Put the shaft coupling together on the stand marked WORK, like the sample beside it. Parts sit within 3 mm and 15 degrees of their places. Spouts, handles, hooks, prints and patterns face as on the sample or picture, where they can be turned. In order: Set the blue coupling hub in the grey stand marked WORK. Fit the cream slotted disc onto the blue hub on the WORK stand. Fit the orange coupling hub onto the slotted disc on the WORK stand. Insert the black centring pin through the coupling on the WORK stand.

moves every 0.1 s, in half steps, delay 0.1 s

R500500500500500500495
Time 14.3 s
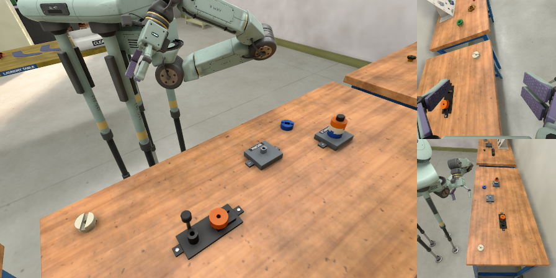C539 R447561394455572447456533583120e545563457

R511504501500496500500
R527508505502492501489
R551516511504484500500
R574524514506478501492
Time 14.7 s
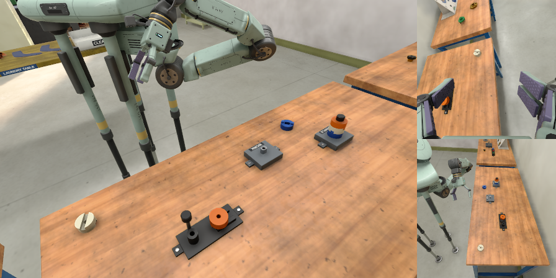C539 R452563395458573446451532581109e547566463

R591530516508472502500
R602532518508468502492
R605534519508466502500
R607534520508466502493
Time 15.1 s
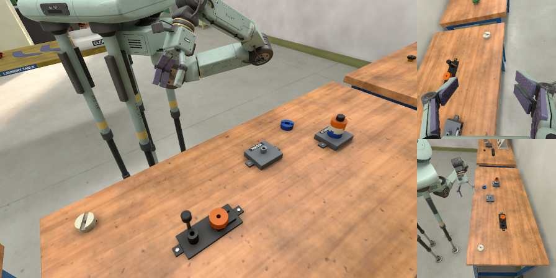C539 R473569399469575442433527570098e547578480

R607534520510468503500
R608534519509468505492
R610534520507466504500e480554564
R607534520507466504492e478548554
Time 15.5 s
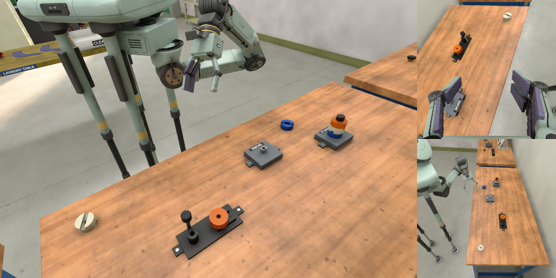C539 R493576402479577440420521556088e545588492

R605534519507466504500e477542547
R608534519507464504491
R610534520507466504500
R607534520506466506500
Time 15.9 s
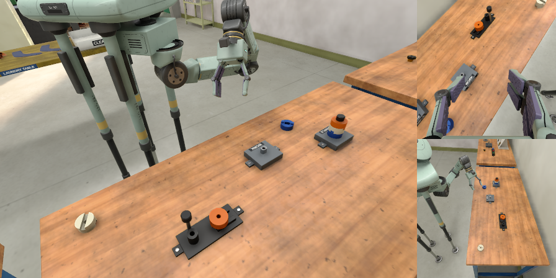C539 R518584407492580440407515533075e539600505

R609536521506466506500
R607534520506466506500
R608534519505466507500
R608534519503466506500
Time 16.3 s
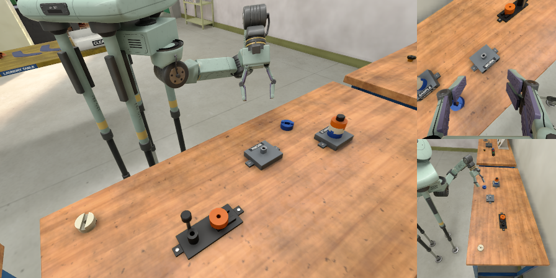C539 R538590411500582442401509513075e535604510

R608534519503466506500
R607532520503466506500
R603532518503466506500
R597530517502468505500
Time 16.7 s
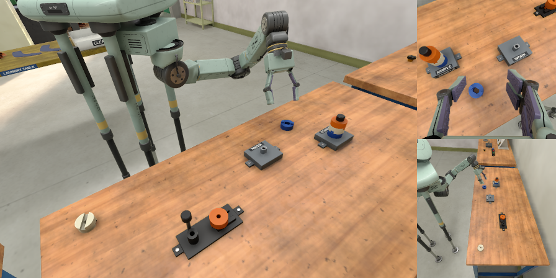C539 R561598416509583445401503489075e533606513

R578524512500474504500
R554516508501482503500e503504495
R532508503502490501500e504504493
hold
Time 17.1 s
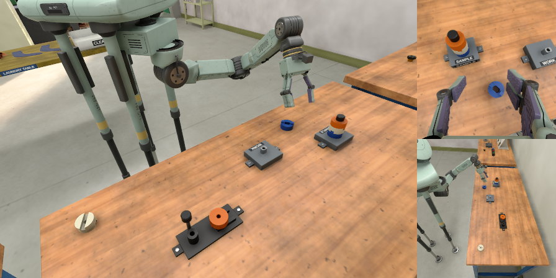C539 R576603418514584448404499473075e533607512

R503500499
hold
R500500500498500499496
R494504499
